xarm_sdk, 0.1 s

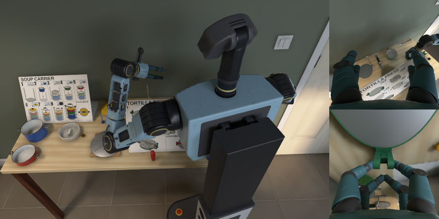R 412 -154 68, 9 19 -98, -90 44 0, 31, tips 19 -24 130, 19 23 130, -19 5 130, -19 -5 130. L 437 171 453, 58 -58 -57, -71 -70 0, 112, tips 19 66 131, 19 -66 131, -19 -66 131, -19 66 131. Base. Camera -436 334 1080, 68 -18 -71, -29 -96 -4
right.set_servo_cartesian([411.9, -153.6, 68.3, -179.9, 12.2, -116.0])
right.set_gripper_position(232)
right.move_thumb(18.8, -24.1, 129.8)
right.move_index(18.6, 22.6, 130.2)
right.move_middle(-18.6, 4.6, 129.9)
right.move_ring(-18.6, -4.6, 129.9)
left.set_servo_cartesian([437.5, 170.6, 453.1, -180.0, -55.2, -45.3])
left.set_gripper_position(850)
left.move_thumb(18.6, 66.0, 131.1)
left.move_index(18.6, -66.1, 131.0)
left.move_middle(-18.6, -66.1, 131.0)
left.move_ring(-18.6, 66.0, 131.1)
base.move(0.0, 0.0, 0.0)

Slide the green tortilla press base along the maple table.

right.set_servo_cartesian([394.7, -157.7, 67.8, -180.0, 12.2, -111.1])
right.set_gripper_position(119)
right.move_thumb(18.6, 4.1, 118.1)
right.move_index(20.1, -18.4, 106.2)
right.move_middle(-18.6, -30.6, 100.4)
right.move_ring(-18.6, 30.7, 100.4)
left.set_servo_cartesian([437.5, 170.0, 453.3, -179.8, -55.2, -45.4])
left.move_thumb(18.6, 66.1, 131.0)
left.move_index(18.6, -66.2, 131.0)
left.move_middle(-18.6, -66.2, 131.0)
left.move_ring(-18.6, 66.2, 131.0)
base.move(-0.1, -0.1, 0.0)
